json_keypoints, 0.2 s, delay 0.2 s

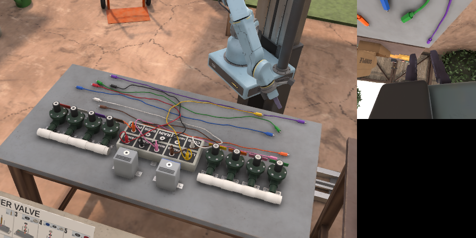R 192 433 110, -34 49 -80, -53 -80 -27, 27. Base. Camera 1264 1303 1268, -39 -60 -69, -85 52 3
{"arm": {"points": [232.5, 374.4, 206.5, 204.7, 452.0, 116.3, 179.8, 414.6, 103.8]}, "base": [0.0, 0.0, 0.000]}

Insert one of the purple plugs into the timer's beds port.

{"arm": {"points": [189.7, 383.7, 167.5, 154.0, 465.5, 84.0, 121.1, 432.8, 79.1]}}
